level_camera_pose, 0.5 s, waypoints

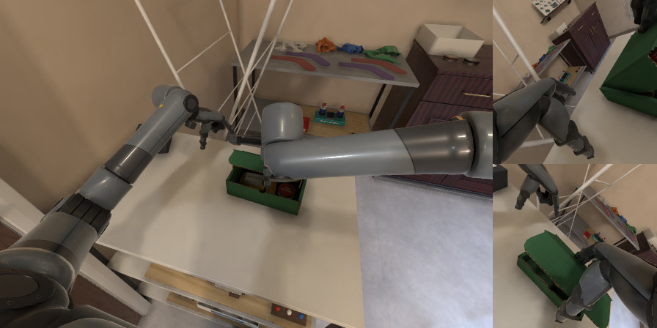R 63 428 416, 0 100 -7, 16 7 98, 96, tips 17 -13 122, 29 108 123, 6 107 125, -18 107 121. L -102 472 604, 8 100 5, -76 9 -64, 71, tips 16 12 122, 29 -106 124, 6 -44 75, -13 -40 67. Base. Head 17 45. Camera 1383, 0 70 71, 100 0 0
R516607354500600493516507598096t500500500i500500500m500500500r500500500 L475618401508600505424509436071t500500500i500500500m500500500r500500500 B500500500 E500500

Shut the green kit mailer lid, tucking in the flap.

R516607354500600492516508598096i500504498 L486619404506600507401507487071r500501500
